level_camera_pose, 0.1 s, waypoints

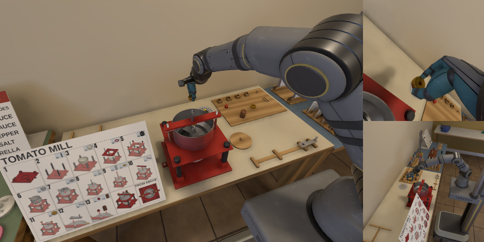R 18 407 584, -1 100 -1, -25 1 97, 13, tips 13 21 104, 13 55 105, 5 38 53. Base. Camera 1409, -4 68 73, 100 6 0
R505602396499600499475501597013t500500500i500500500m500500500 B500500500

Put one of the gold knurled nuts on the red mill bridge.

R481593366499600497450502587000t501512497i502489497m500500501 B501501500
